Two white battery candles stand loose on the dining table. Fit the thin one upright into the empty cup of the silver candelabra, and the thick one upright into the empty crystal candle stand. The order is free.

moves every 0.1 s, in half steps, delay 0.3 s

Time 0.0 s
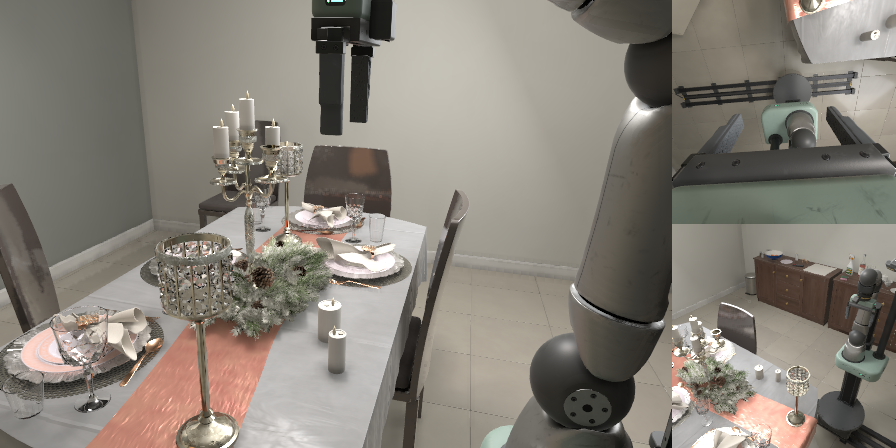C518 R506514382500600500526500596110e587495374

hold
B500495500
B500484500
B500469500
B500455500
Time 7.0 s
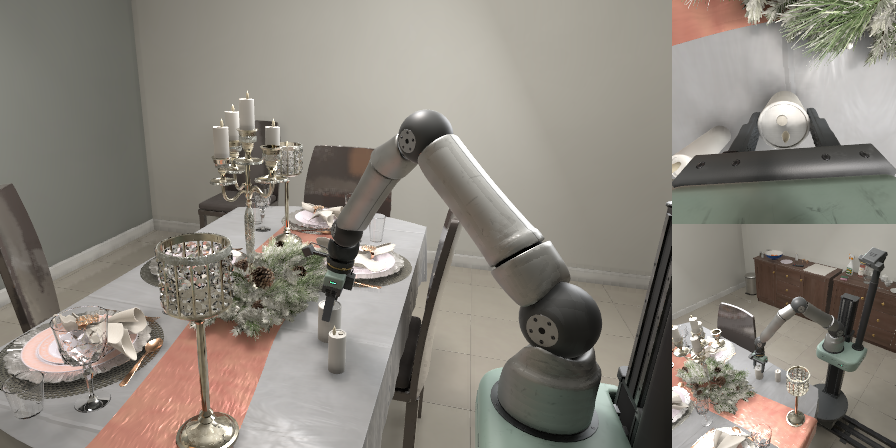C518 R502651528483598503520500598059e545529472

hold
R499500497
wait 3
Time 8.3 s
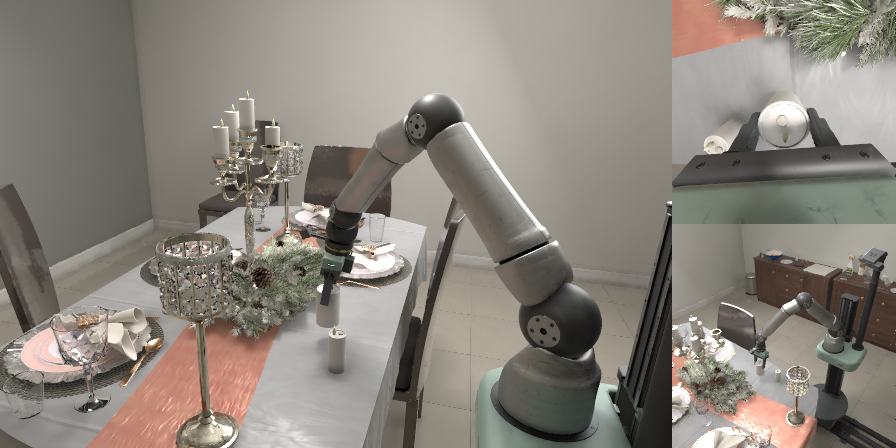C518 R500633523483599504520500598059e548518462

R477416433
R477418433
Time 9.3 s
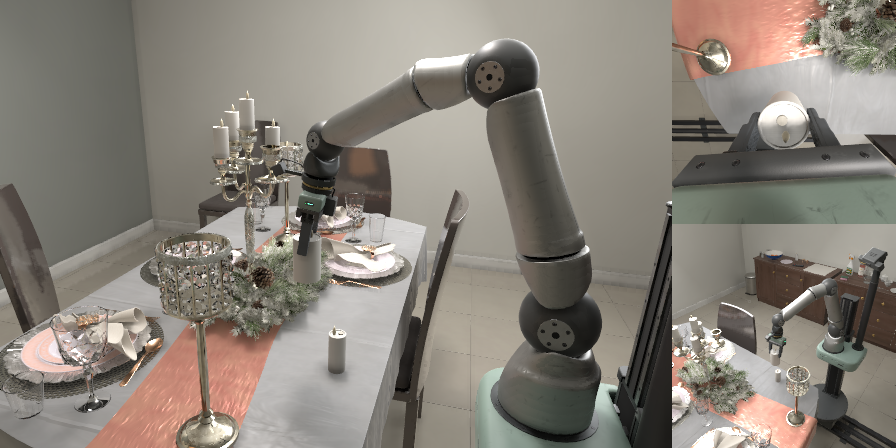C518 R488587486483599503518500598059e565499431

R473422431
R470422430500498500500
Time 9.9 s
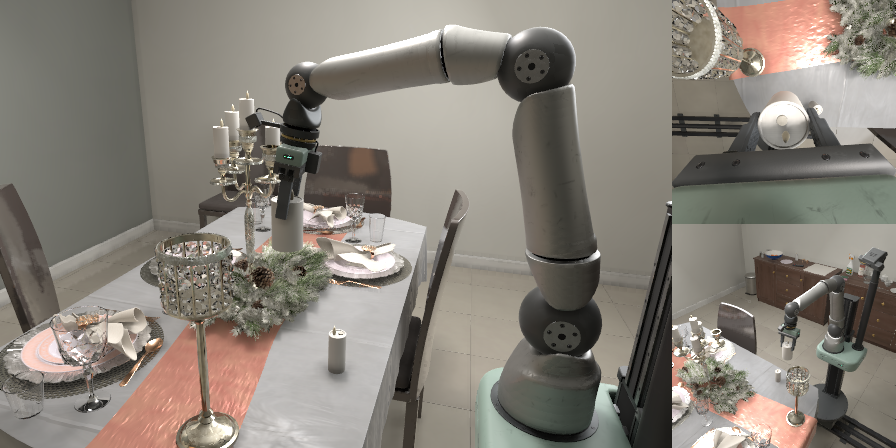C518 R479560463483598503516500599059e571497424

R424464437
R412480446
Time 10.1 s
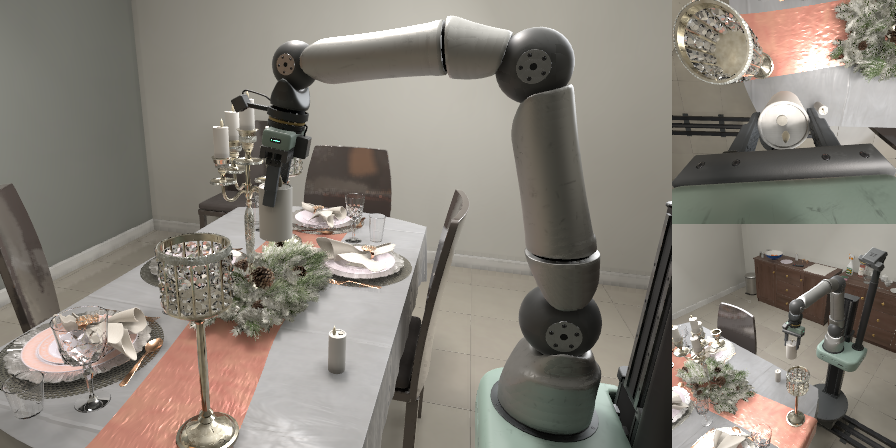C518 R474553455483598503516500599059e569497423

R409492453
R417498460
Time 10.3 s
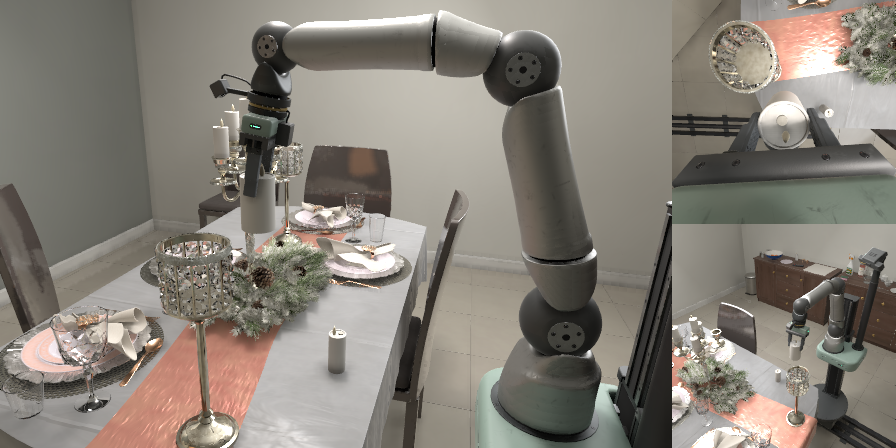C518 R465549448483599503515499599059e562499423

R436500472
R458500481
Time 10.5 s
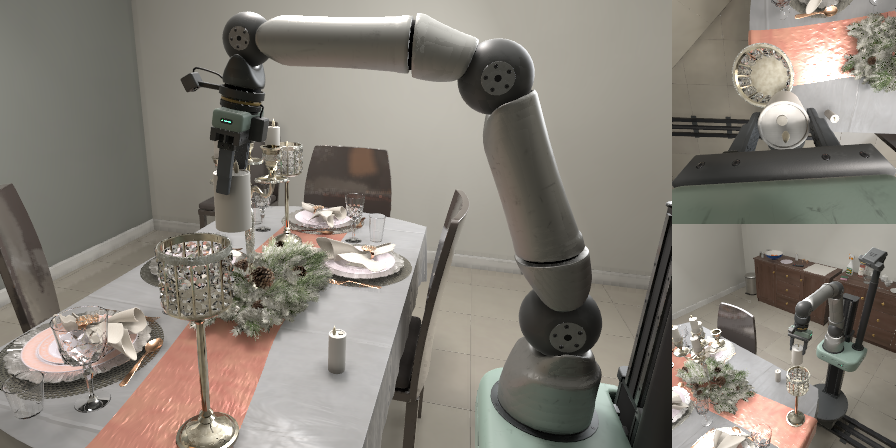C518 R455548443483599503515500599059e553503423

R480500490
R494500498
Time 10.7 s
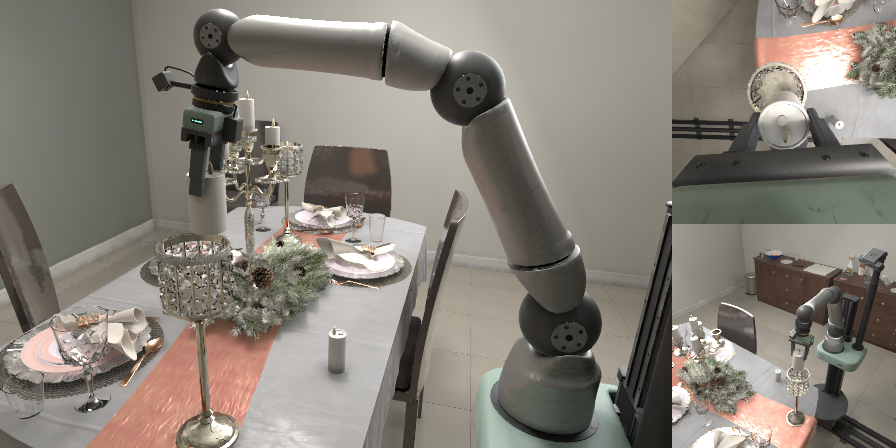C518 R448548439483599503515499599059e545507423

hold
hold
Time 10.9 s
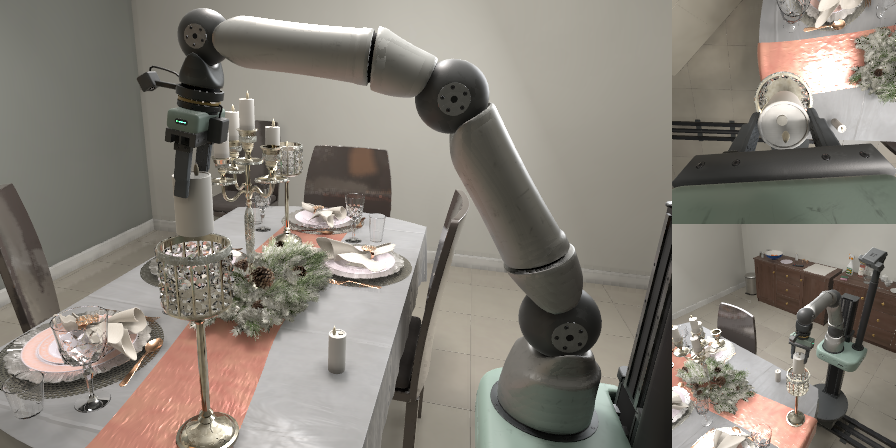C518 R445548438483599503515500599059e543508423

hold
hold
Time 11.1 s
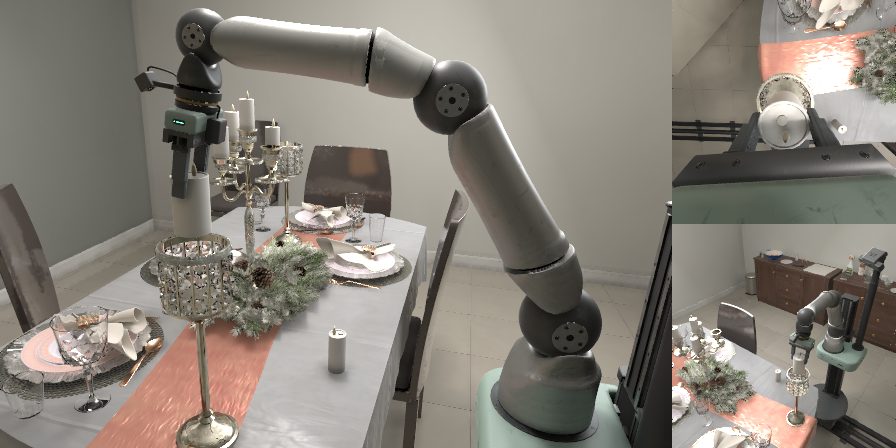C518 R445548438483598503515500599059e543508423

hold
R500498500
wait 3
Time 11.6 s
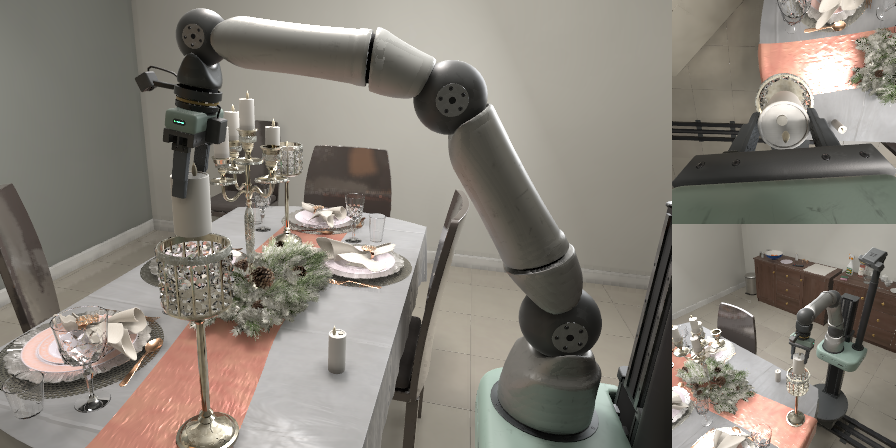C518 R445548438483598503515500599059e543508423

R500516500
R500538500
R501564498
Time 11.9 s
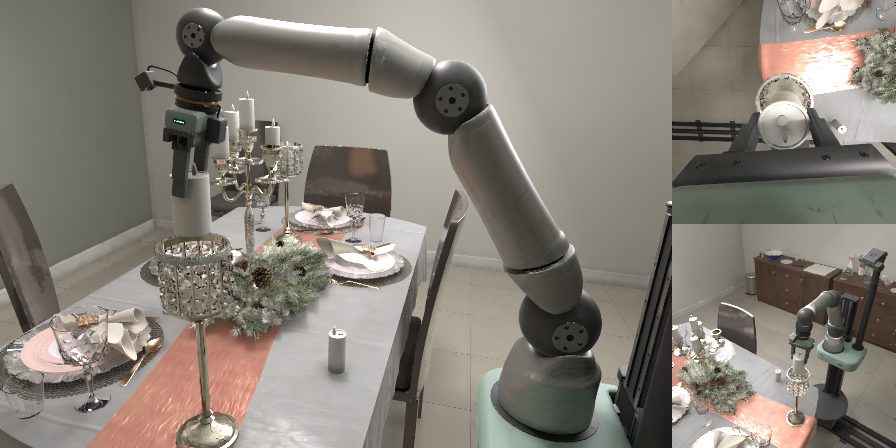C518 R445548438483598503515500599059e543508423

R501582498
R500592500
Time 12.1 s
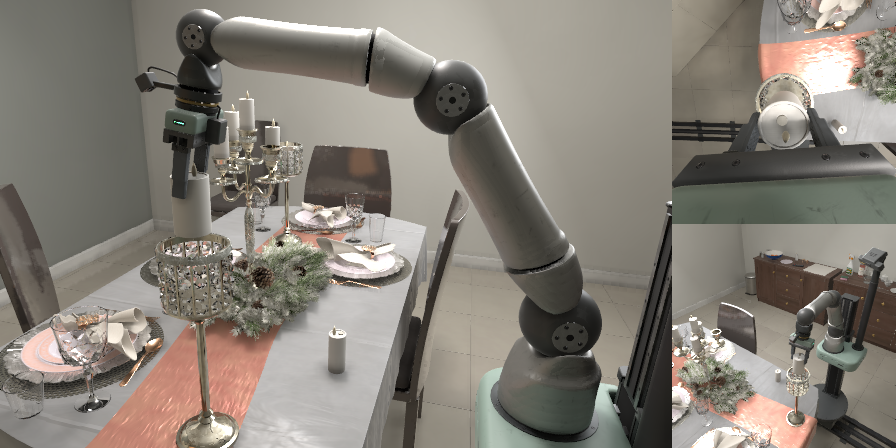C518 R445550438483598503515500599059e543508423

R500592500
R500574500
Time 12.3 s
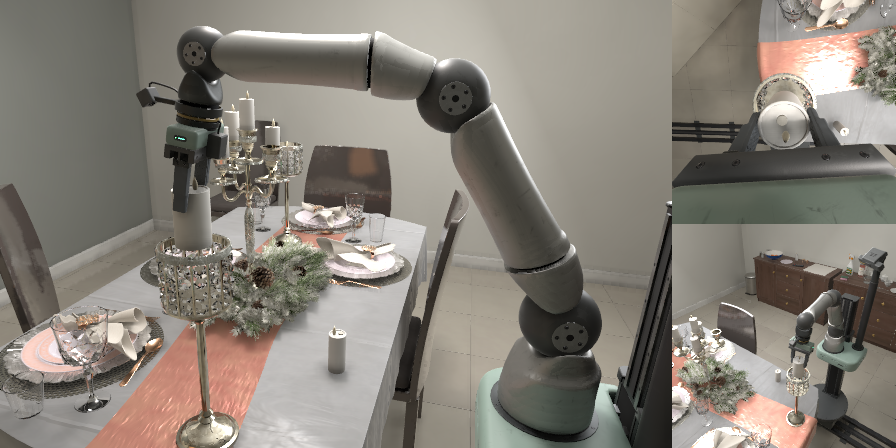C518 R445558438483598503515500599059e545507423

R500550500
R500528500
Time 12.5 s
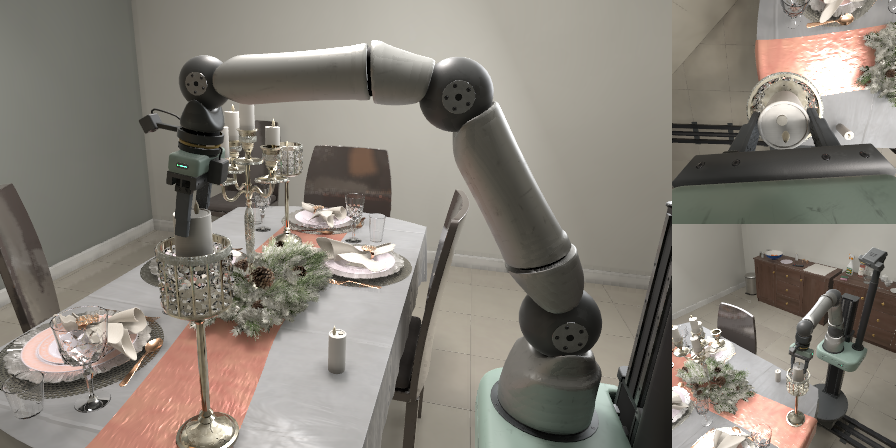C518 R445569438483598503515500599059e544507423

R500516500
R500508500
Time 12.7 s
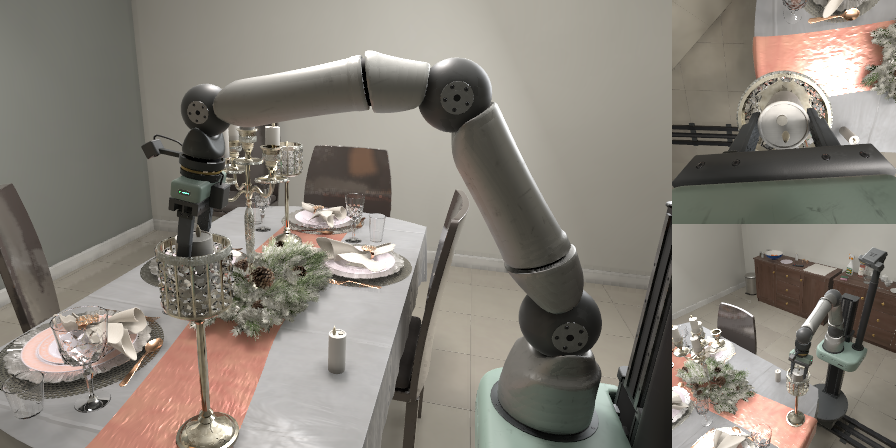C518 R445576438483598503515500599059e544508423

R500504500
hold
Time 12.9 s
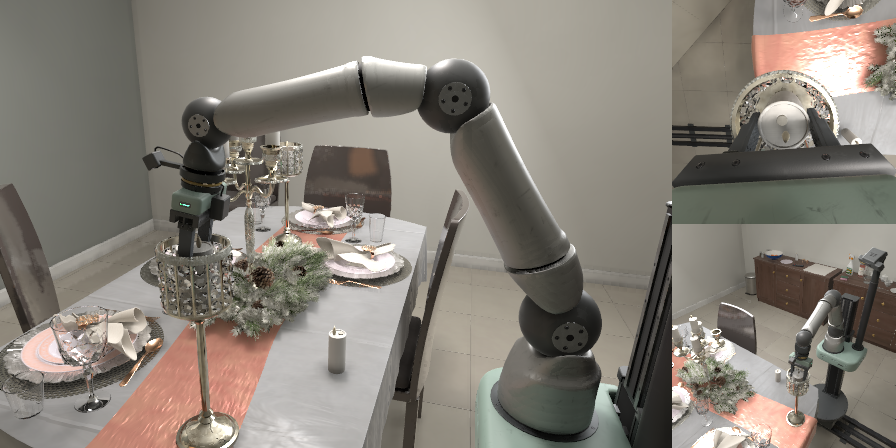C518 R445579438483598503515500599059e543508423

hold
R500502500500500500510
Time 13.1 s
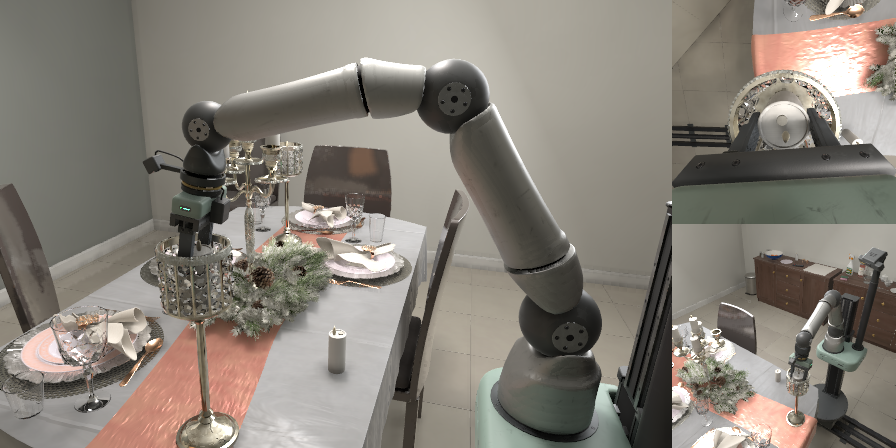C518 R445580438483598503515500599059e543508423

R500502500500500500506
hold
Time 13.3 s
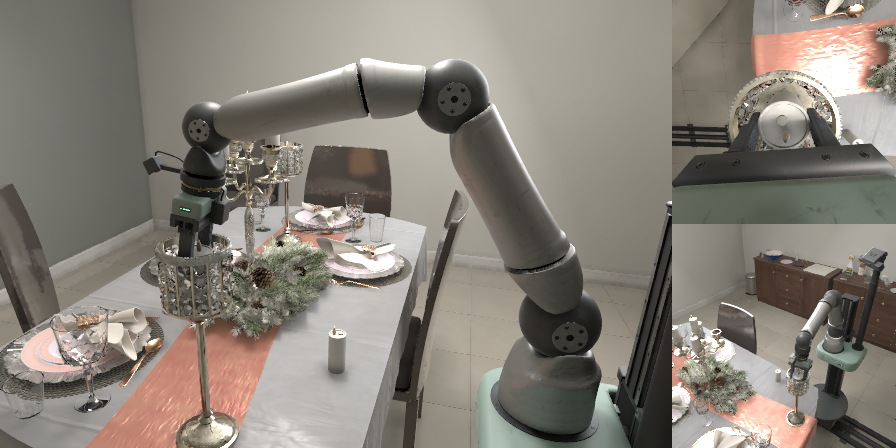C518 R445580438483598503515500599059e543508423

hold
R500496500
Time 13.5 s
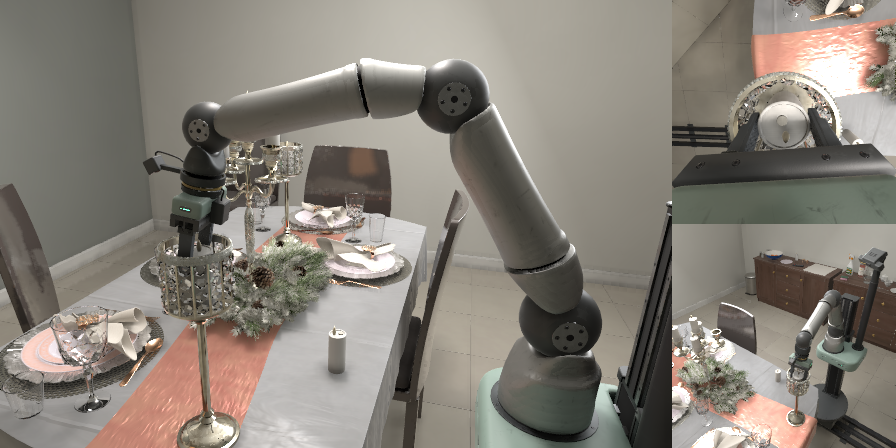C518 R445580438483598503515500599065e543508423

R500484500
R500468500
R500448500
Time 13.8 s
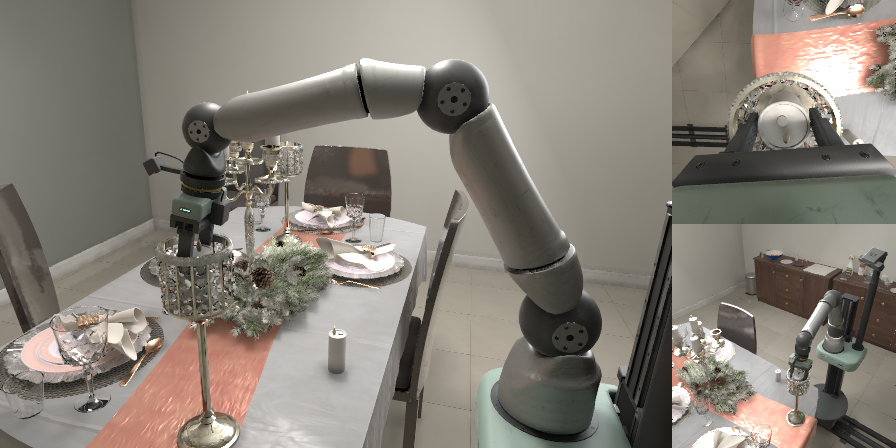C518 R445580438483598503515500599065e543508423

R500436500
R500442500
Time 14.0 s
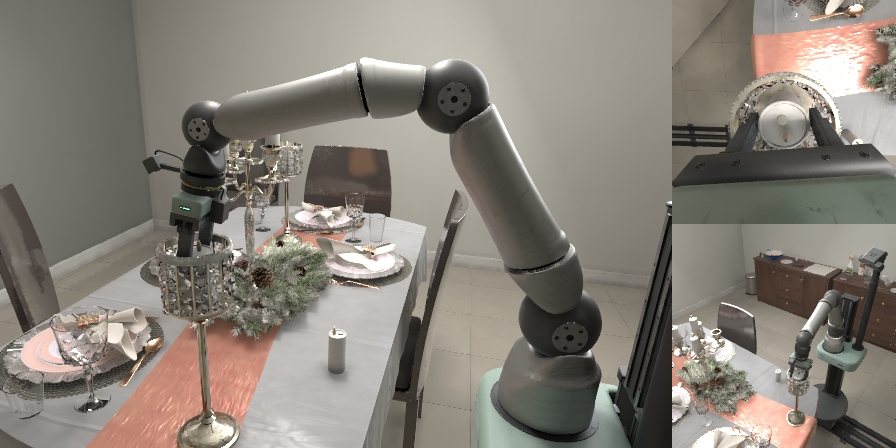C518 R445578438483598503515500599065e544508423

R500458500
R500478500
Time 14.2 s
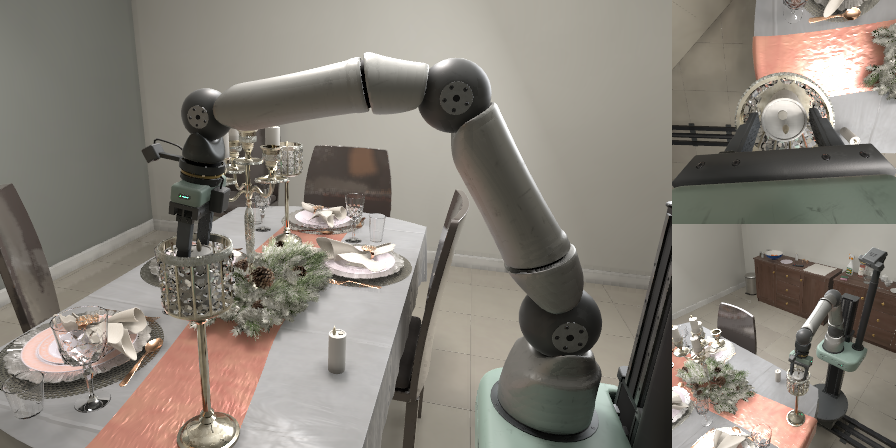C518 R445571438483598503515500599065e544507423

hold
hold
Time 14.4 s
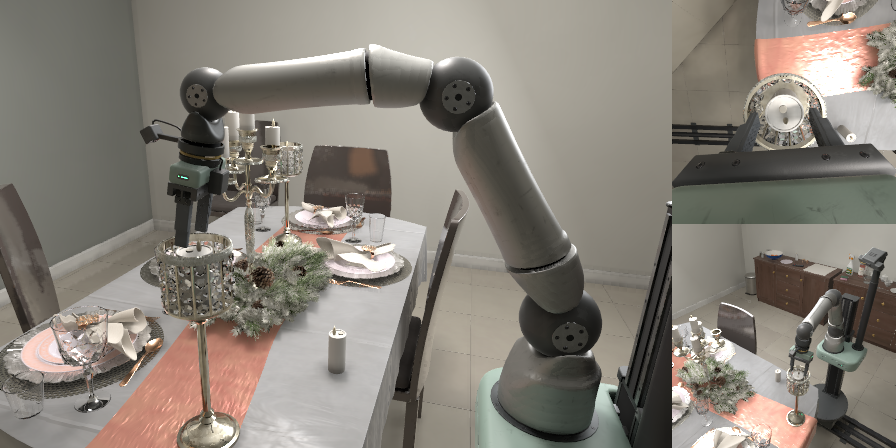C518 R445565438483598503515500599065e545507423

hold
hold
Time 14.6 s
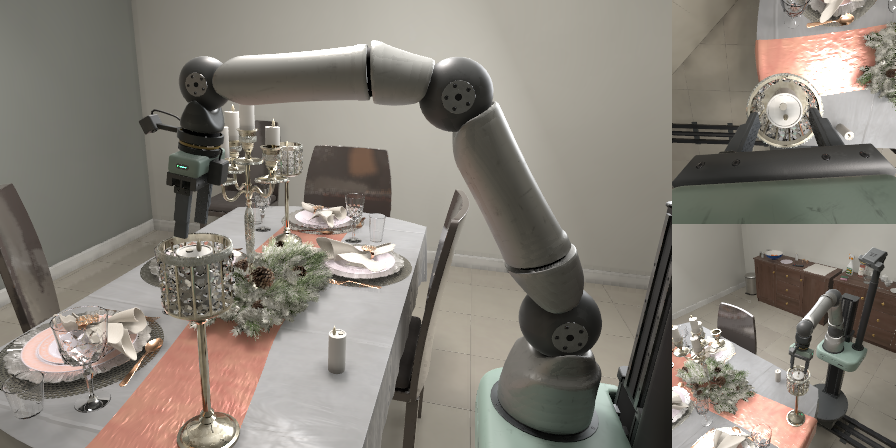C518 R445563438483598503515500599065e545507423

R511498511499496502525
R525496523500492506500
R545492539501488513500
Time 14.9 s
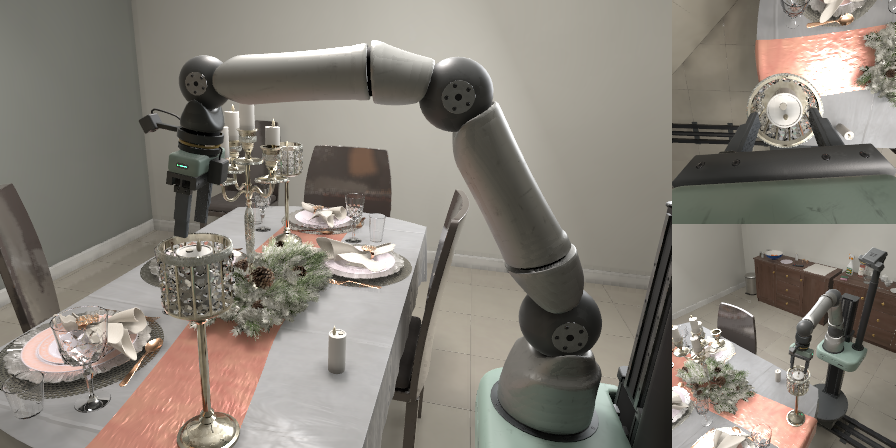C518 R445564438483598503515500599065e545507423

R557490551502484516500
R569492560502482518500
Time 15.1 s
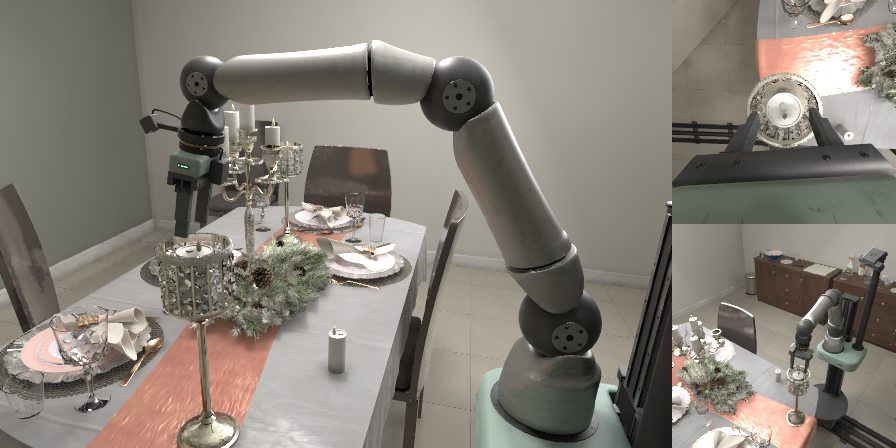C518 R447563439482598502513500599088e548505423

R572500563501480520500
R574514564500480522500
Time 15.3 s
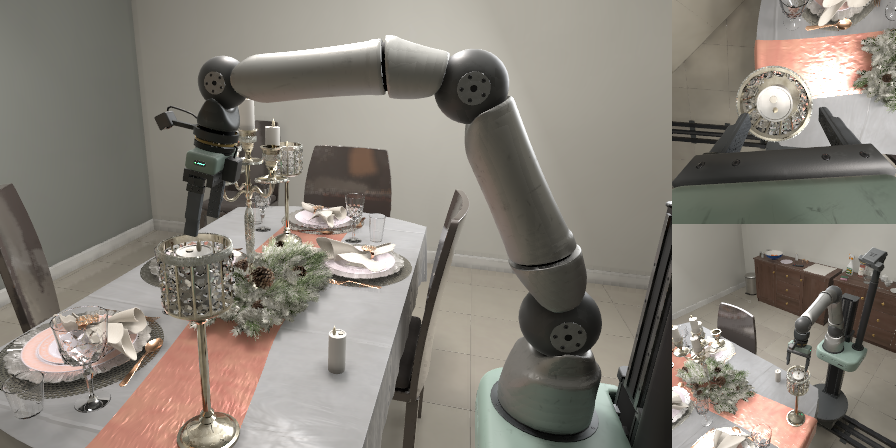C518 R452563444476597502508500600090e557501424

R573528561499482519500
R568540557497482518500
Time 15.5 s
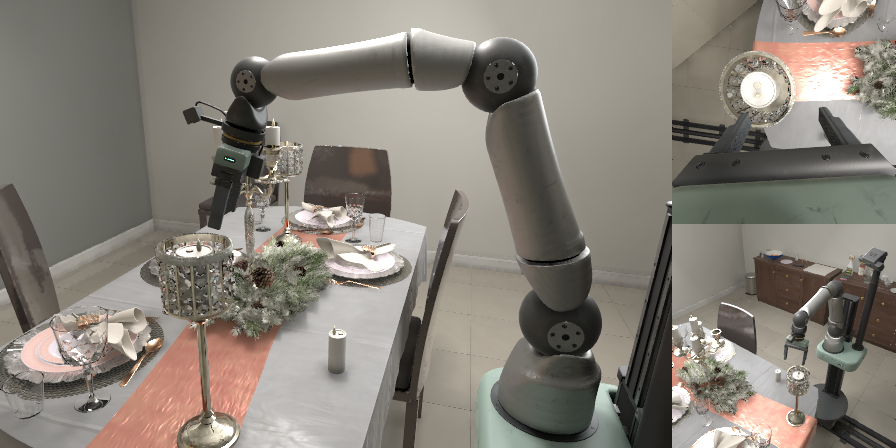C518 R460562451469595500500500600090e567498424

R563552553498482516500
R559562552498484516500
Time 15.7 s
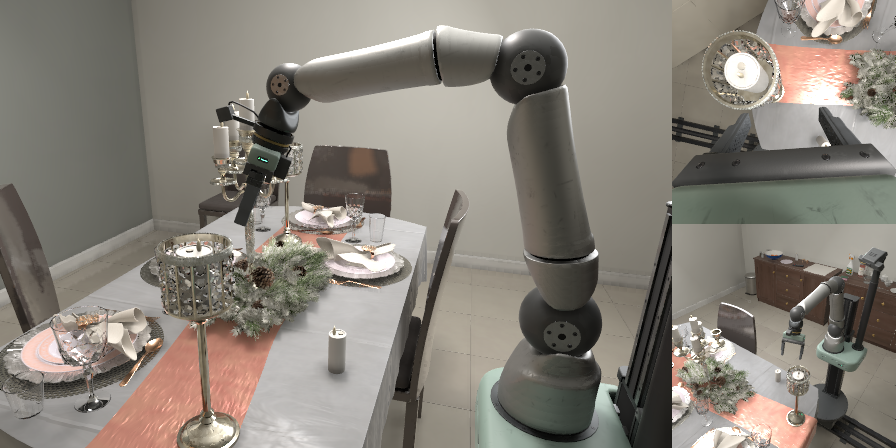C518 R468564458461592497493500600090e574496424

R556568548499484514500
R553572545499484514500
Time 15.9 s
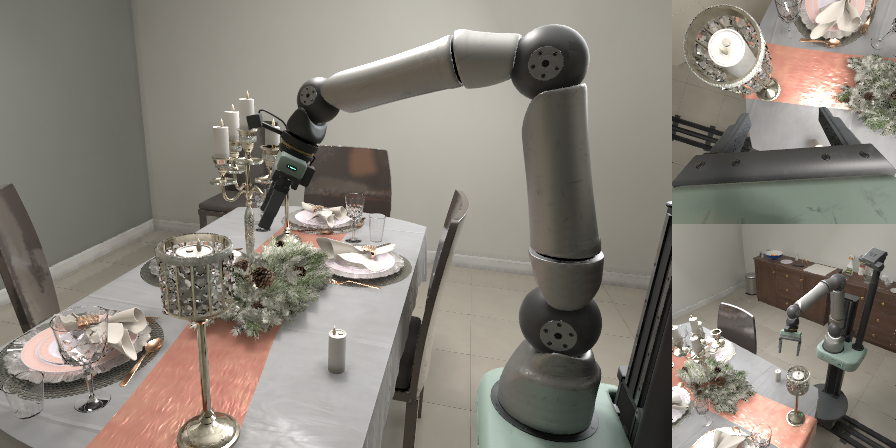C518 R475569464455589493486500599090e578496424

R550576541497486514500
R548578541497486512500
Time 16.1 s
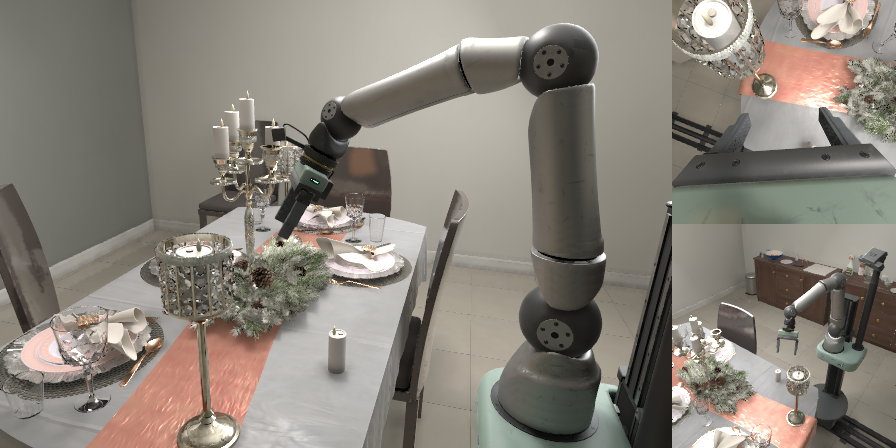C518 R482576470450586490480500598090e579496425

R547578538497486512500
R549578539496486511500
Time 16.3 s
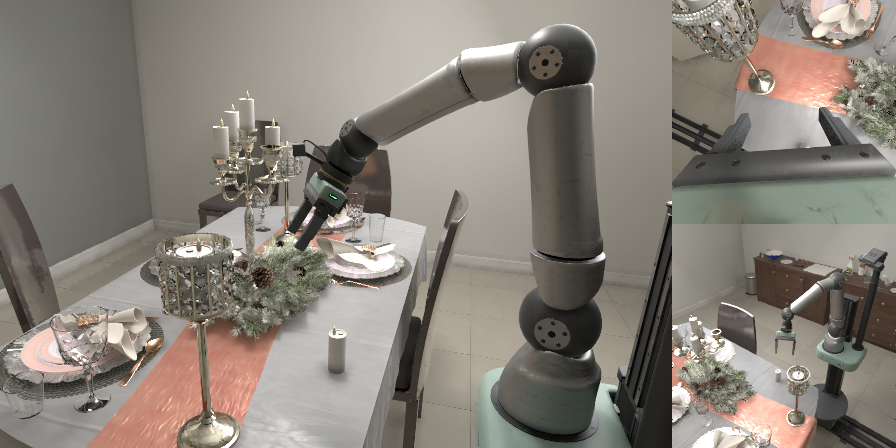C518 R488585475446583486475500597090e578496428

R551578540496486511500
R549578539496486511500
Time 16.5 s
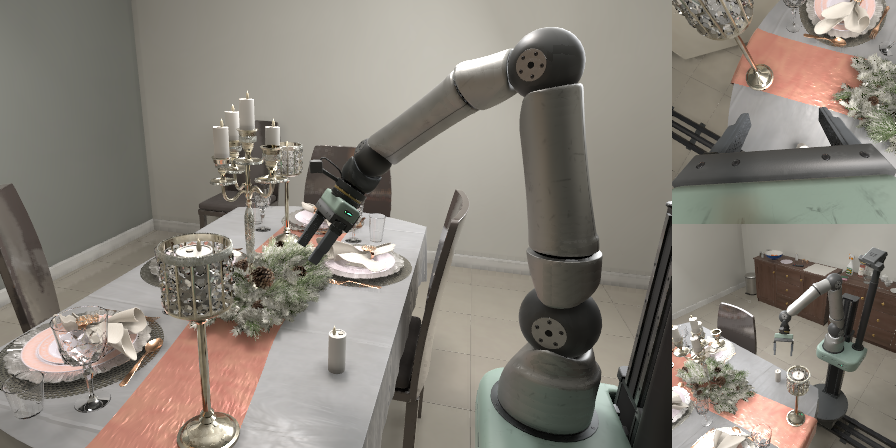C518 R493593479443580482470500595090e575497433

R547580538495486513500e464536580
R547580538495486513500
